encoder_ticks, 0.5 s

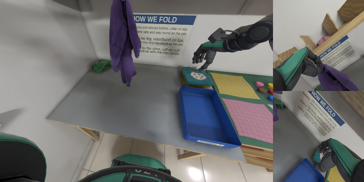R joints 58 52 -32 114 55 -85 28, 542 -216 278, 10 1 -100, 97 22 10, 40, tips 15 19 124, 21 74 125, 4 74 125, -13 75 122, -28 76 109. L joints -11 136 47 113 78 -43 68, 546 128 519, 53 -10 -84, -83 13 -54, 0, tips 16 -34 125, 22 -48 125, 8 -48 126, -13 -47 122, -28 -49 109. Torso joints 257. Base. Head 9 43. Camera 129 12 527, 64 11 -76, 15 -99 -2
2704,2639,1683,3342,2668,1086,2369,40,15,19,124,21,74,125,4,74,125,-13,75,122,-28,76,109,1927,3593,2581,3332,2939,1555,2819,0,16,-34,125,22,-48,125,8,-48,126,-13,-47,122,-28,-49,109,257,0,0,2048,2147,2538

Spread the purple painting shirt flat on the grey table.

2704,2639,1683,3342,2668,1086,2370,40,15,19,124,21,74,125,4,73,125,-13,75,122,-28,76,109,1927,3592,2581,3332,2939,1555,2819,0,19,-70,108,19,-31,116,5,-38,120,-13,-47,122,-28,-49,109,257,0,0,2048,2145,2537
